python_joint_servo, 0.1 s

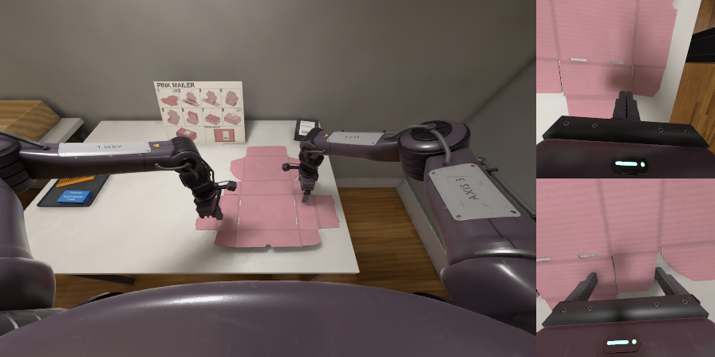R joints 84 18 -122 65 -57 10 50, 551 -153 14, -2 0 -100, 100 1 -2, 104. L joints 92 46 -117 107 -63 5 60, 393 177 83, -16 -13 -98, -99 0 16, 1. Torso joints 768. Base. Head 0 54. Camera 128 0 689, 58 0 -81, 0 -100 0
right.servo_j([1.474, 0.317, -2.132, 1.129, -0.999, 0.167, 0.869])
right.gripper.move(0.104)
left.servo_j([1.608, 0.800, -2.051, 1.873, -1.098, 0.092, 1.053])
left.gripper.move(0.001)
torso.move(0.768)
base.move(0.000, 0.000, 0.000)
head.move(0.000, 0.948)

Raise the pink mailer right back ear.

right.servo_j([1.471, 0.395, -2.135, 1.280, -0.909, 0.001, 0.913])
right.gripper.move(0.099)
left.servo_j([1.613, 0.988, -2.060, 1.868, -0.928, 0.181, 0.872])
left.gripper.move(0.005)
torso.move(0.767)
